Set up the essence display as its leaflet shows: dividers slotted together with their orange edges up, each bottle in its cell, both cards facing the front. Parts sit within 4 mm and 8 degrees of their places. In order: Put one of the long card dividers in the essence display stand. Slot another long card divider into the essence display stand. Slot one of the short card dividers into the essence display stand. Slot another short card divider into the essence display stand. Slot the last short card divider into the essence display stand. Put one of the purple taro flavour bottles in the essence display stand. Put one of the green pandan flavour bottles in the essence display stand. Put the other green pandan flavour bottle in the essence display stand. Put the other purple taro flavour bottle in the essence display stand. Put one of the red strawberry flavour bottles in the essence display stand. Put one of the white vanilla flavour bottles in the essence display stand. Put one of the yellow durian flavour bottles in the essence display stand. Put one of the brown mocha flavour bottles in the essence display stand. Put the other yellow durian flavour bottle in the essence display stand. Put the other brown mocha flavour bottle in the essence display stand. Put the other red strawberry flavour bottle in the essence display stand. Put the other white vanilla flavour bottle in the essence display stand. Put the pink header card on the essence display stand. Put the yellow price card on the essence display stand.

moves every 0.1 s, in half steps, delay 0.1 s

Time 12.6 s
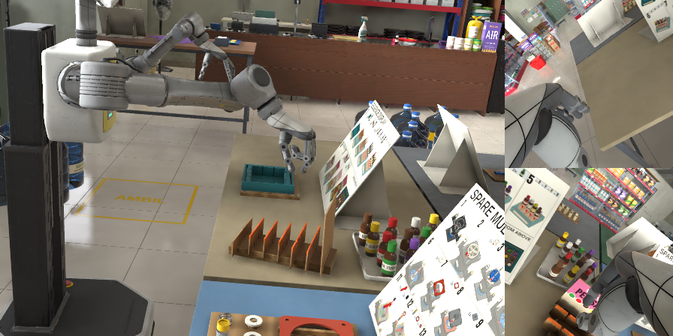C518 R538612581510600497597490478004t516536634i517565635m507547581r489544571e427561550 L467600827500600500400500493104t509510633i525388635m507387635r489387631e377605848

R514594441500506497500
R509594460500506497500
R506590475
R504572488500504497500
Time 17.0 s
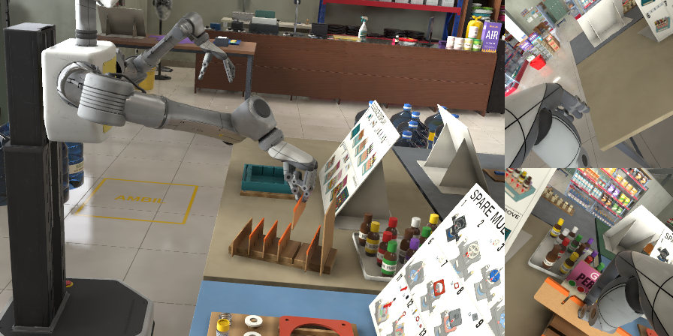C518 R540622583513599497596487475000t518545634i518557635m507549568r489546560e429566550 L466599827500600500400500493104t509510633i525388635m507387635r489387631e377605848

R486476608500494500500t504536480e541498522
R485480613500494500500t504536480
R484486614500492500500t504536480
R485488613500492500500t504536480
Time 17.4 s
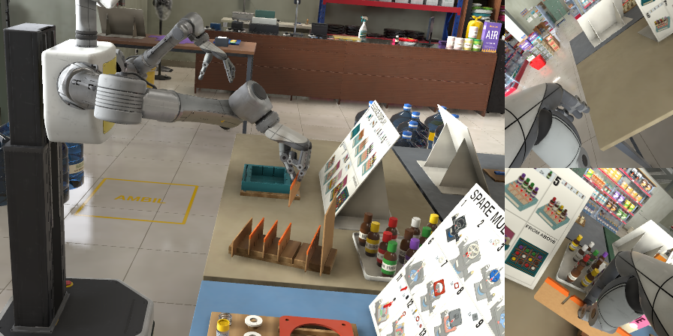C518 R537618606513599497597486479000t518545634i518557635m507549568r489546560e437567554 L467600827500600500400500493104t509510633i525388635m507387635r489387631e377605848

R486492611500492500500t504536480
R485496613499492502500t504536480
R485498613499492502500t503535480e565512547
R485498613500492500500t503535480e566514553
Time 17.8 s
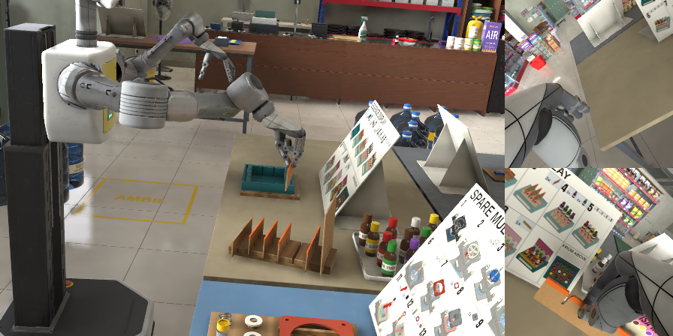C518 R535617630513599497598486485000t518545633i518557635m507549568r489546560e450570562 L467600827500600500400500493104t509510633i525388635m507387635r489387631e377605848

R485502613500492500500t503535480e564516554
R485506613500492500500t503535480i508463477e566518565
R485508613500492500500t503535480e564516569
R485508613500492500500t503535481
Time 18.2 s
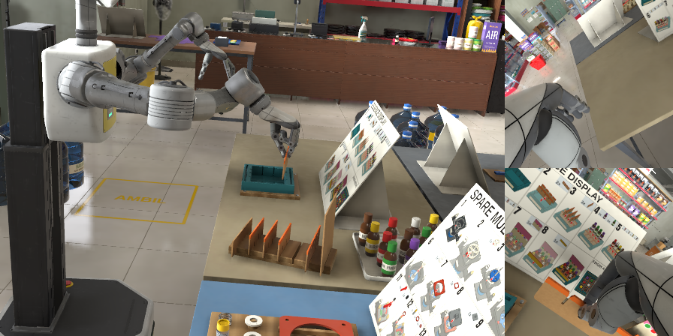C518 R533619653514599497599486490000t518545633i518557635m507549568r489546560e463573575 L467600827500600500400500493104t509510633i525388635m507387635r489387631e377605848

R483512611500492500500t503535481
R484516610500492500500t503535481
R484522607501494498500t503535481e552524588
R484528607501494498500t503535481e547522591
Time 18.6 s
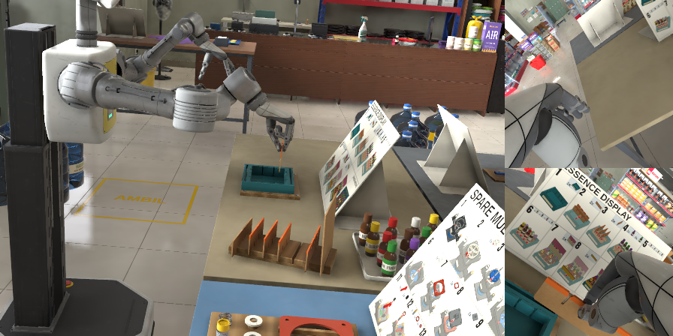C518 R530622676514599498599486495000t518545633i518557635m507549568r489546560e474578591 L467600827500600500400500493104t509510633i525388635m507387635r489387631e377605848

R487534597501494498500t503535481
R487542582t503535481
R490542557501496498500t503535481
R492542531t503535481
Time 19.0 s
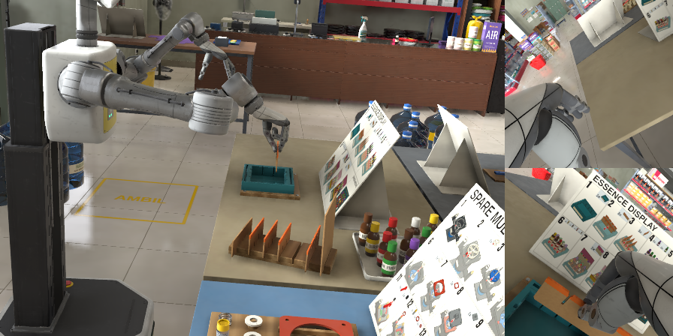C518 R528630694514599498599486498000t518545633i518557635m507549568r489546560e481584606 L467600827500600500400500493104t509510633i525388635m507387635r489387631e377605848

R497532510t503535481
Rt503535481
R498502499t503535481
Rt503535481
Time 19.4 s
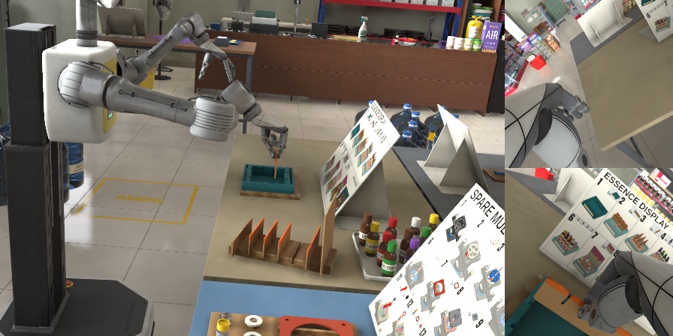C518 R528635696515599498599485499000t518545633i518557635m507549568r489546560e481587608 L467600827500600500400500493104t509510633i525388635m507387635r489387631e377605848

Rt503535481
Rt503535481
Rt503535481
R496498495t503535481
Rt503535481
R498498496t503535481
Rt503535481
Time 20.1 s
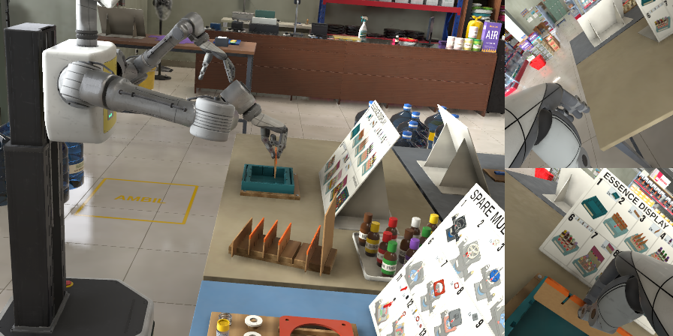C518 R528635695515599499599485499000t518545633i518557635m507549568r489546560e481587607 L467600827500600500400500493104t509510633i525388635m507387635r489387631e377605848

Rt503535481
R498500499t502535481
R497508498t502535481
R497516498498502499500t502535481
R497522498t502535481e501508506
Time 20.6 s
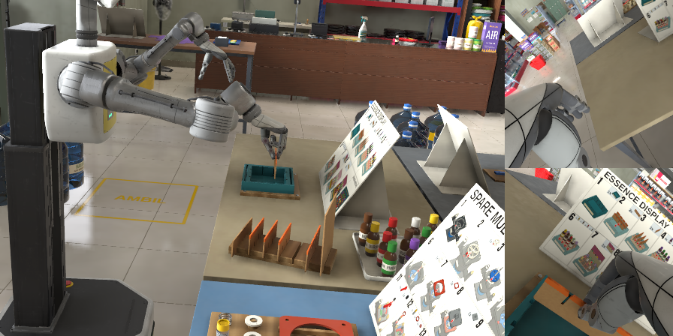C518 R528636695515599498599485499000t518545633i518557635m507549568r489546560e481589607 L467600827500600500400500493104t509510633i525388635m507387635r489387631e377605848

R498524499t502535481
R500526497t502535481
R498532496t502535481
R498534496t502535481
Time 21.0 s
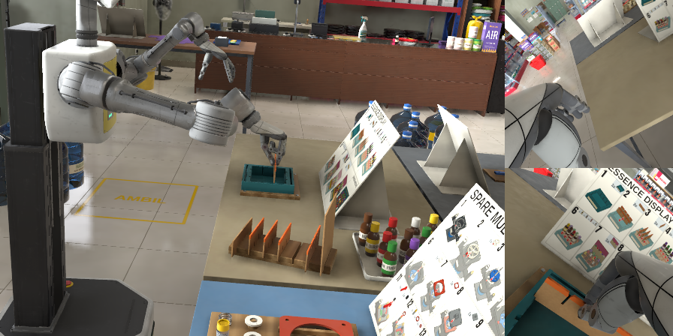C518 R528642695515599497599485498000t518545633i518557635m507549568r489546560e480591608 L467600827500600500400500493104t509510633i525388635m507387635r489387631e377605848

R498532499t502535481
R498518499t502535481
R498506499t502535481
Rt502535481
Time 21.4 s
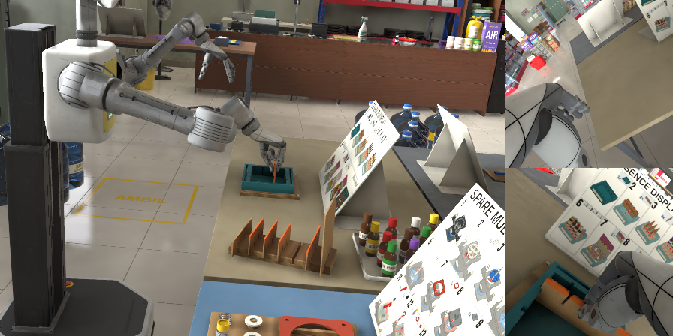C518 R528647695515599498599485498000t518545633i518557635m507549568r489546560e480594608 L467600827500600500400500493104t509510633i525388635m507387635r489387631e377605848

Rt502535481
Rt501527487i506471484
Rt500510497i502489496
Rt500499500i500501500
hold
Ri500501500
Rt500500499
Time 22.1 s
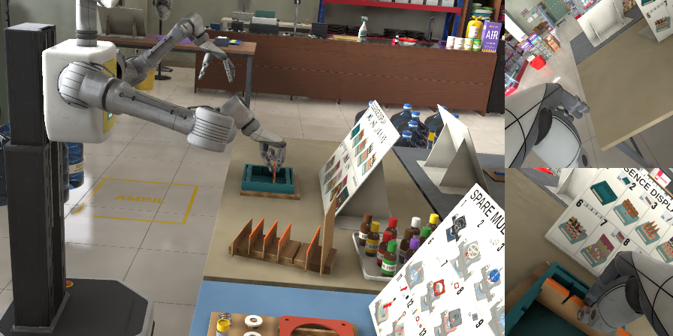C518 R528647695515599498599485498000t517543634i518560635m507549568r489546560e480594608 L467600827500600500400500493104t509510633i525388635m507387635r489387631e377605848

Rt500498499i500502499
Rt499494500i499505499m500499503r500499503
Rt499492501i499507500m500499505r500499506
Rt499495501i499504501m500499509r500499506
R497494498m500500505r500499506
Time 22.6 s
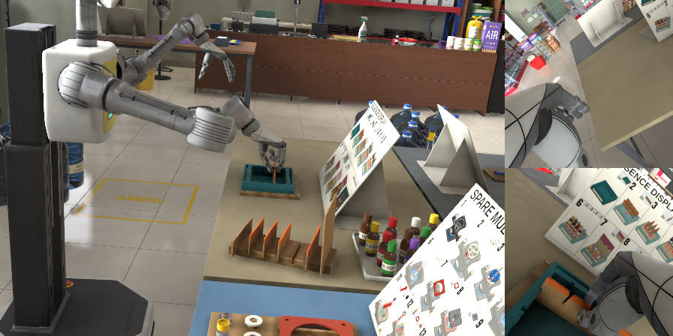C518 R528647695515599498599485498003t516537634i517565635m507548571r489545564e480595608 L467600827500600500400500493104t509510633i525388635m507387635r489387631e377605848

R497480498m500501504r500499505
R498464496m500500502r500498504
R501448486m500500502r500499503e501466488
R501440468500502500500m500500502e497456473
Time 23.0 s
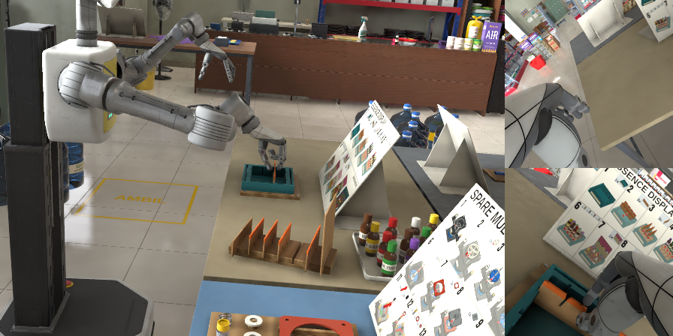C518 R528642695515599498599485498005t516536634i517565636m507548577r489544570e480591607 L467600827500600500400500493104t509510633i525388635m507387635r489387631e377605848

R504442436500504500500m500500502e486460448
R506450413500504500500e474466427
R509460395500504500500m500500502e464468414
R510470388500506500500m500499501e458472415
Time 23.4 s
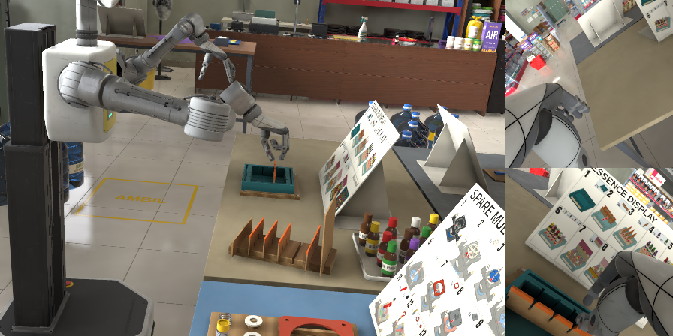C518 R529631681516599497599484496004t516536634i517565636m507548579r489543571e475583593 L467600827500600500400500493104t509510633i525388635m507387635r489387631e377605848

R511476387500508500500e451478415
R510480388502506501500e448476418
R511486387500506500500e446478421
R509488385500508500500e441482428
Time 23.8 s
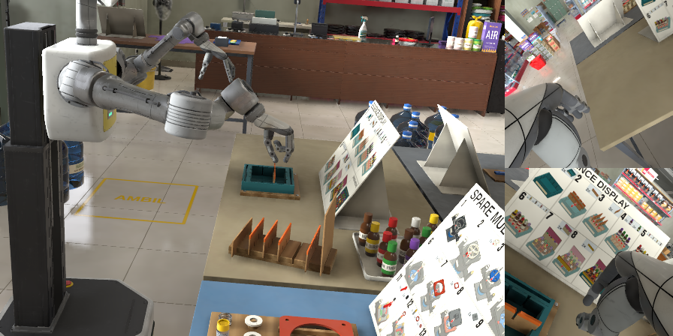C518 R531627658515599497598485492004t516536634i517565636m507547580r489543571e464578576 L467600827500600500400500493104t509510633i525388635m507387635r489387631e377605848

R512490385500508500500e439480431
R510494384500508500500e437480437
R512496385500508500500e438478445
R514496386501508498500
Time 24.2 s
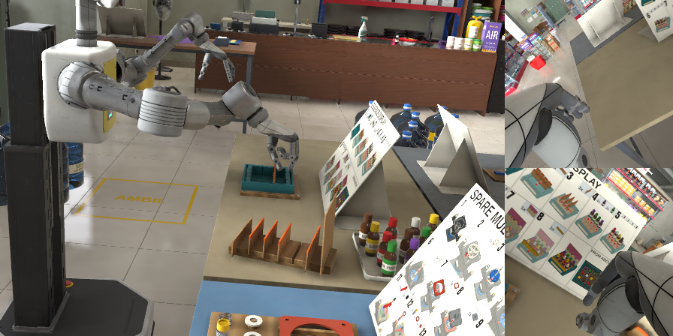C518 R533625635515599497598485487004t516536634i517565636m507547580r489543571e451574563 L467600827500600500400500493104t509510633i525388635m507387635r489387631e377605848

R514500386501508498500
R514502386500508500500
R514506386500506500500
R515508387500506497500e453482473
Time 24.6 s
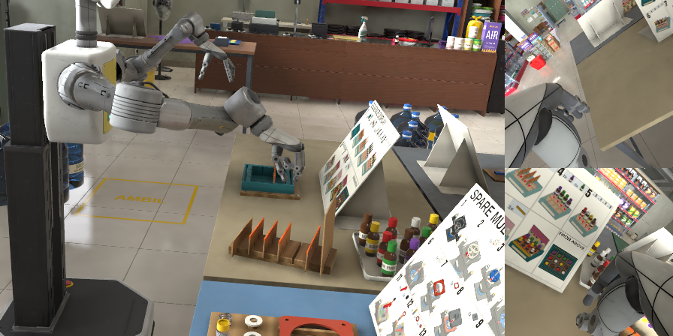C518 R536626612515599496597485481004t516536634i517565636m507547580r489543571e439571555 L467599827500600500400500493104t509510633i525388635m507387635r489387631e377605848

R515510387500508497500e461486479
R517512389501508498500
R521518389501506498500
R523524393500506500500
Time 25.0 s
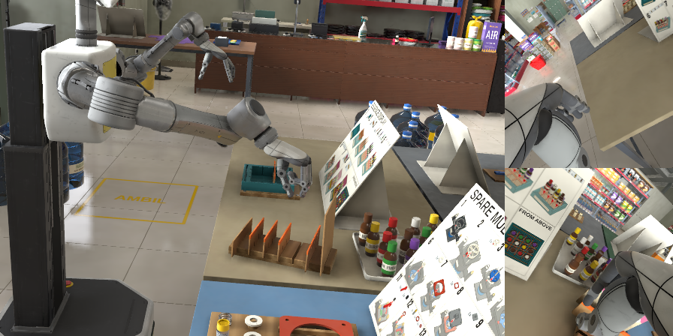C518 R540629589515599496596484477004t516536634i517565636m507547580r489543571e431569551 L467600827500600500400500493104t509510633i525388635m507387635r489387631e377605848

R524530406
R524532426500504497500
R521534451
R517530473
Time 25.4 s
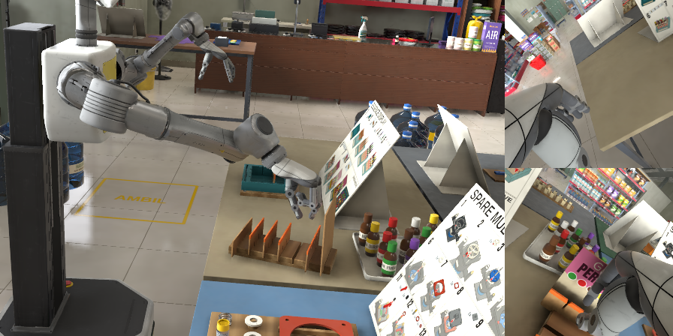C518 R545635571515599496595484474004t516536634i517565636m507547580r489543571e430572550 L467600827500600500400500493104t509510633i525388635m507387635r489387631e377605848

R510518490498502499500
hold
hold
hold
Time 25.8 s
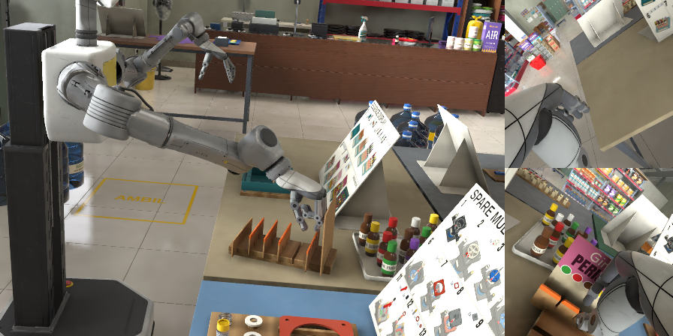C518 R547638569516599495595483473004t516536634i517565636m507547580r489543571e431573550 L467600827500600500400500493104t509510633i525388635m507387635r489387631e377605848

hold
R499500502
R499500504
hold
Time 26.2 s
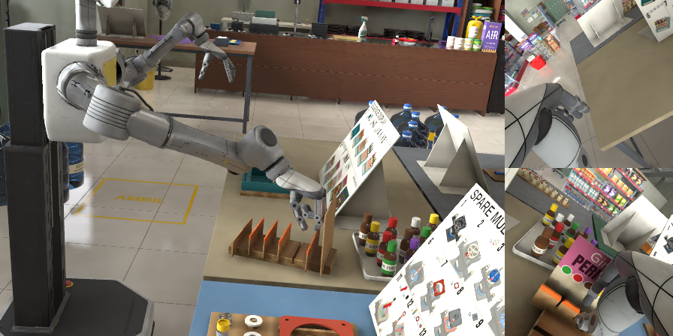C518 R547639569516599495595483473004t516536634i517565636m507547580r489543571e432574551 L467600827500600500400500493104t509510633i525388635m507387635r489387631e377605848

hold
hold
R504506498
R510514497
R510522497
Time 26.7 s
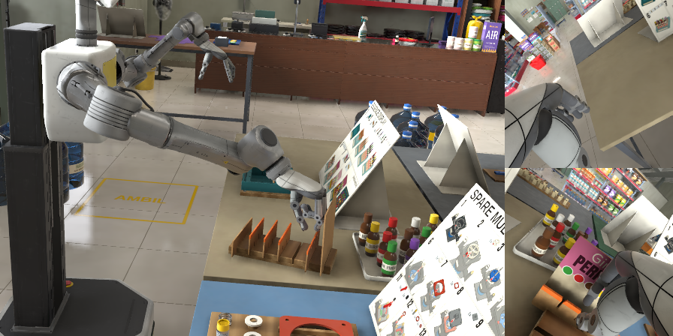C518 R548639569516599495595483473004t516536634i517565636m507547580r489543571e433575551 L466599827500600500400500493104t509510633i525388635m507387635r489387631e377605848

R505524496t500501500i500498500e511508505
R501524498t500504500i500495500
R500520500
Rt501504500i501495500
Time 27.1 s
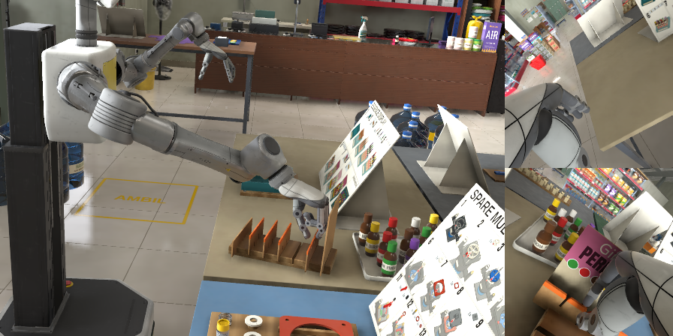C518 R549645569516599495595483473001t516538634i517562636m507547580r489543571e434577552 L467600827500600500400500493104t509510633i525388635m507387635r489387631e377605848

Rt501504500i501495500
Ri501495500
Rt500503500
R497500500t500505498i501492497
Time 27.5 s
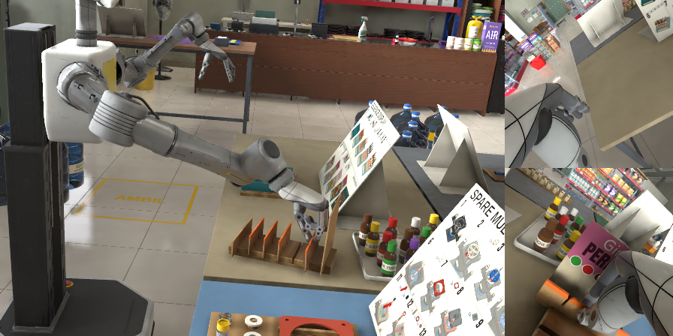C518 R549645569516599495595483473000t517541634i518558636m507547580r489543571e434577552 L467599827500600500400500493104t509510633i525388635m507387635r489387631e377605848

R497498500t502520492i504477490m500500498r500500497
R496486499t504533483i507465480m500500496
R496468499t505537480i509462476r500500497
R494450501t504536480i508462476m500500497r500500497
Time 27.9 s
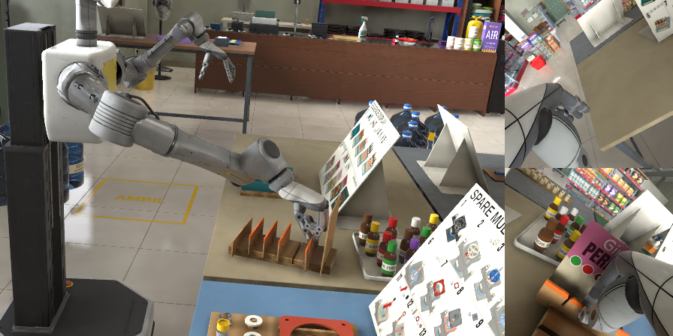C518 R549644569516599495595483473000t517544633i518556636m507547577r489544569e434576551 L467600827500600500400500493104t509510633i525388635m507387635r489387631e377605848

R493442502t504536480m500500497r500500497
R494444501t504536480m500500497r500500497
R496452499t504536480m500500497r500501497
R497472500t504536480m500500497r500501497
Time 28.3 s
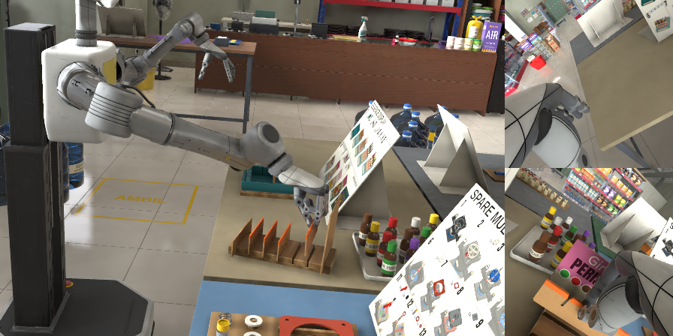C518 R548633569516599495595483473000t518544633i518556635m507547573r489544565e432571551 L467600827500600500400500493104t509510633i525388635m507387635r489387631e377605848

R497488500t504536480m500500497r500501497
Rt504536480m500500497r500501497
Rt504536480m500501497
R499496502t504536480r500501498
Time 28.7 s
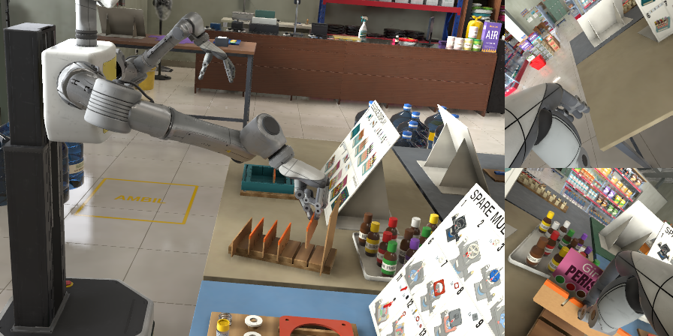C518 R548631569516599495595483473000t518544633i518556635m507547570r489545561e432570551 L467600827500600500400500493104t509510633i525388635m507387635r489387631e377605848

R495478511500498500500t504536480r500501499
R491460526t504536480m500501499
R486450554500498500500t504536480
R477454582502496501500t504536480
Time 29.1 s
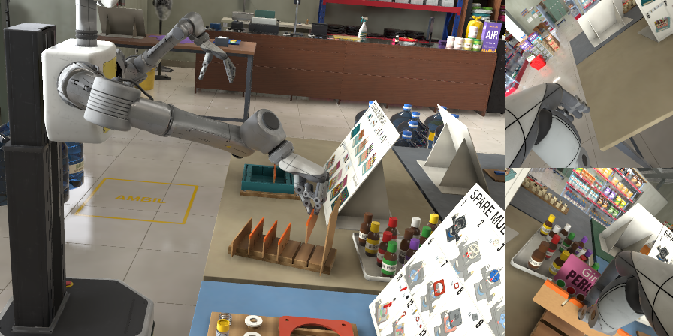C518 R547626572516599495595483474000t518544633i518556635m507548568r489546560e431568551 L467599827500600500400500493104t509510633i525388635m507387635r489387631e377605848

R473462602502494501500t504536480e517488510
R471472608499494502500t504536480e522488514
R472478613499494502500t504536480
R471484615500494503500t504536480
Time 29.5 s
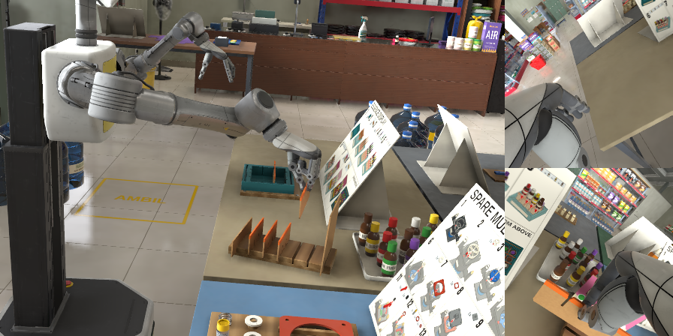C518 R542619593516599496596483478000t518544633i518556635m507549567r489546560e435566553 L467600827500600500400500493104t509510633i525388635m507387635r489387631e377605848

R470486616502494501500t504536480
R469492614502492501500t504536480
R469494614499492502500t504536480
R469496614499492502500t504536480e558510540
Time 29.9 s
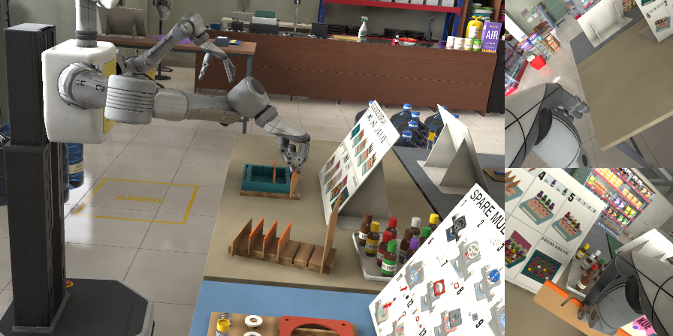C518 R537617617516599497597484482000t518544633i518556635m507549567r489546560e444568558 L467600827500600500400500493104t509510633i525388635m507387635r489387631e377605848

R469498614500492503500t504536480e562510548
R471500615502492501500t504536480e562512550
R469504614502494501500t504536480e565516557
R469506614499494502500t504536480e567518564
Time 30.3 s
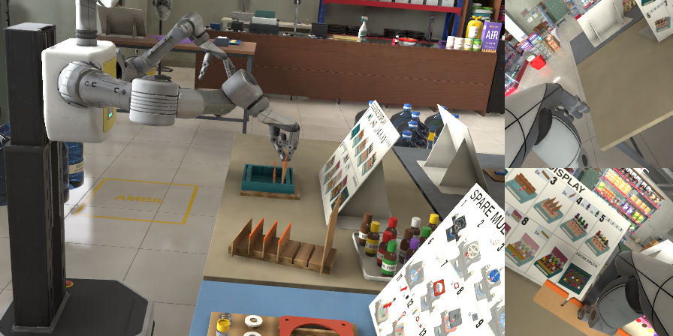C518 R531617641515599497598484487000t518544633i518556635m507549567r489546560e456570568 L467600827500600500400500493104t509510633i525388635m507387635r489387631e377605848

R470508612499492502500t504536480e565518570
R470510612499492502500t504536480e563516576
R470514612502494501500t504536480e561520579
R469518611502494501500t504536480e558522584
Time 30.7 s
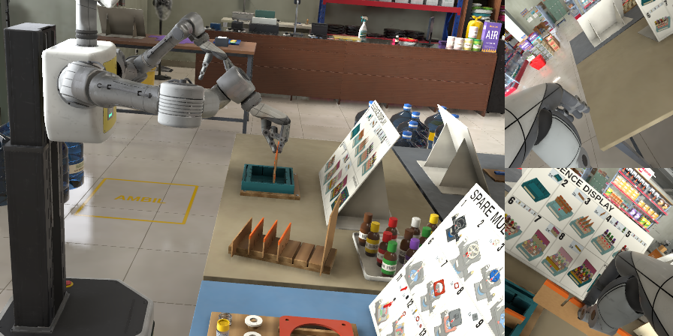C518 R526619664515599497599485492000t518544633i518556635m507549567r489546560e469574583 L467600827500600500400500493104t509510633i525388635m507387635r489387631e377605848

R470526609502494501500t504536480e554524589
R471532605500494500500t504536480
R474538593500494500500t504535480
R479544574t504535480
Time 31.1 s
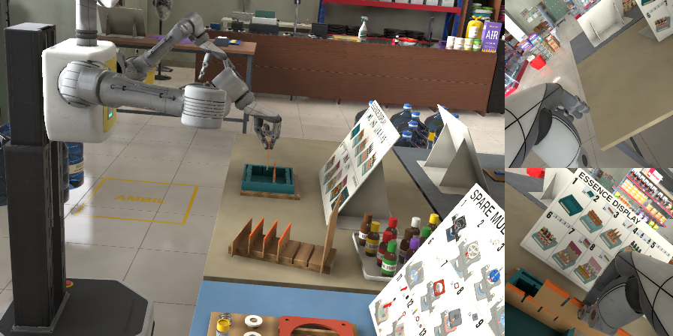C518 R520625687514599498599486496000t518544633i518556635m507549567r489546560e479579601 L467600827500600500400500493104t509510633i525388635m507387635r489387631e377605848

R486544547t504535480
R492540521500498500500t504535481
R495524506t504535481
Rt504535481
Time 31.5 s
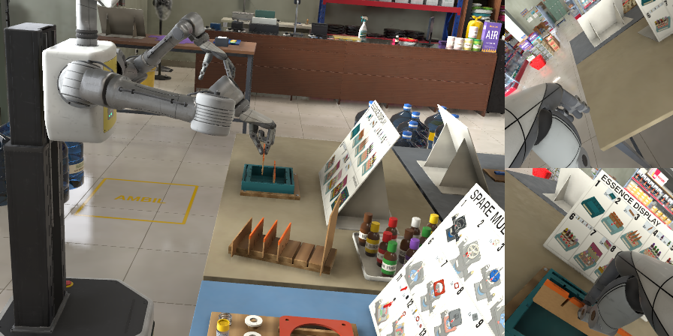C518 R518634696514599498599486497000t518544633i518556635m507549567r489546560e481585608 L467600827500600500400500493104t509510633i525388635m507387635r489387631e377605848

Rt504535481
Rt504535481
Rt504535481
Rt504535481
R498498496t504535481
R499498494t504535481
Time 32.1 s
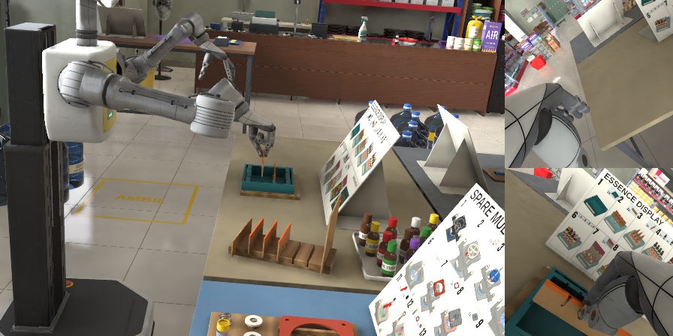C518 R518634696514599498599486498000t518544633i518556635m507549567r489546560e481585607 L467600827500600500400500493104t509510633i525388635m507387635r489387631e377605848

Rt504535481
Rt504535481i508462476
Rt504535481
Rt504535481
R498504499t504535481
R500512500501502498500t504535481e501506506
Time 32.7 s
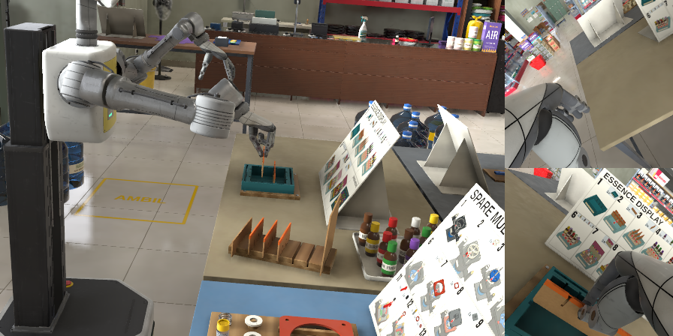C518 R518634695514599498599486498000t518544633i518556635m507549567r489546560e481586607 L467600827500600500400500493104t509510633i525388635m507387635r489387631e377605848

R500518500t504535481e501508506
R498522499t504535481
R498526499t504535481
R500530497t504535481
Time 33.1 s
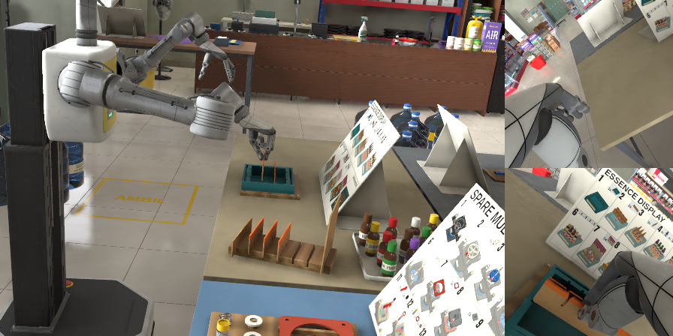C518 R518638696514599498599486497000t518544633i518556635m507549567r489546560e481588608 L467600827500600500400500493104t509510633i525388635m507387635r489387631e377605848

R500534497t504535481
R498534496t504535481
R497524498t504535481
R497512498t504535481
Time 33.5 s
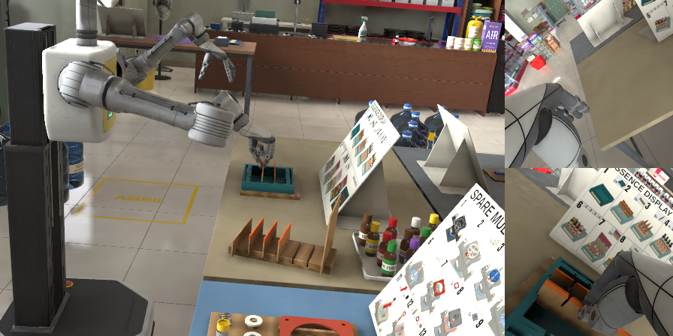C518 R519645695514599498599486497000t518544633i518556635m507549567r489546560e480593608 L467600827500600500400500493104t509510633i525388635m507387635r489387631e377605848

R498502499t504535481
Rt504535481
Rt504535481
Rt502519492i504479490
Rt500499500i500499500
Ri500501500
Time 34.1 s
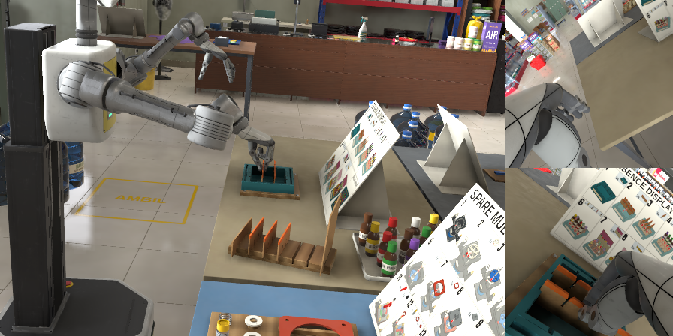C518 R519646696514599498599485497000t517543633i518557636m507549567r489546560e480593608 L467600827500600500400500493104t509510633i525388635m507387635r489387631e377605848

hold
Rt500500499i500500499
Ri500500499
Rt499496500i499504500m500500501
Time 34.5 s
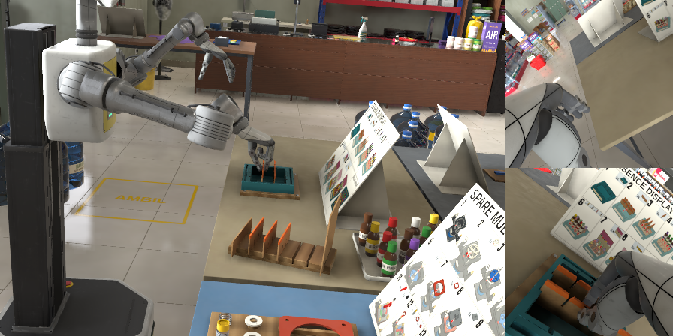C518 R519646696514599498599486497000t517541633i518558635m507549567r489546560e480593608 L467600827500600500400500493104t509510633i525388635m507387635r489387631e377605848

Rt499493501i499508500m500500502r500498505
Rt499493501i499508500m500498507
Rt499497501i499504500m500499505r500499506
R498488499i500501500m499499508r500499506
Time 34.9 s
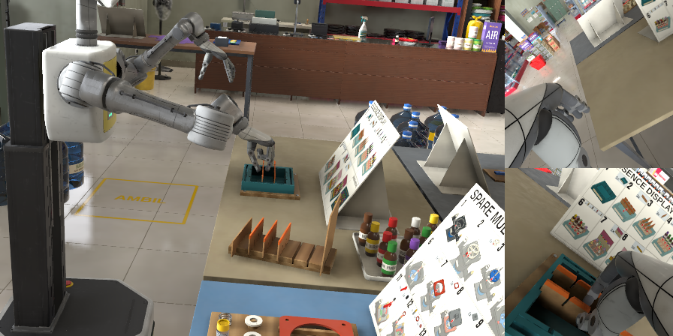C518 R519646696514599498599486497006t516535634i517566635m507547573r489544565e480593608 L467600827500600500400500493104t509510633i525388635m507387635r489387631e377605848

R498474499t500501500r500499506e505478504
R499456492500502500500t500501500i500499500m500500506
R501446478m500500502
R503440455500502500500m500500502
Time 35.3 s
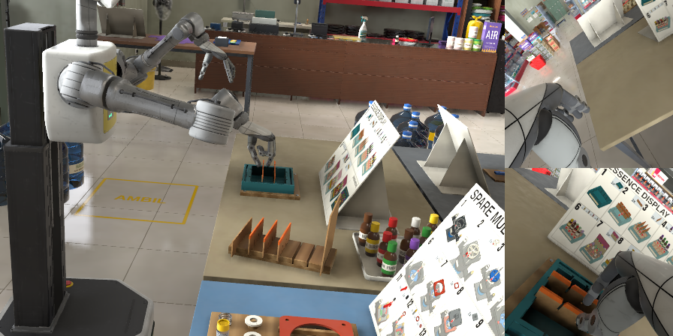C518 R519639694515599498599485496004t516536634i517565635m507547579r489543571e480588606 L467600827500600500400500493104t509510633i525388635m507387635r489387631e377605848

R506446428500504500500
R511454404500506500500e469460420
R512464392500506500500
R511470389500506500500
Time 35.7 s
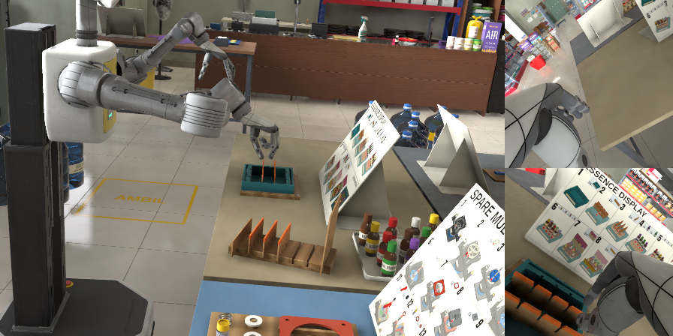C518 R521629677515599498599485493004t516536634i517565635m507547580r489543571e474580591 L467599827500600500400500493104t509510633i525388635m507387635r489387631e377605848

R511478389
R511482389500506500500e441472415
R512484388500508500500
R512488388499508502500
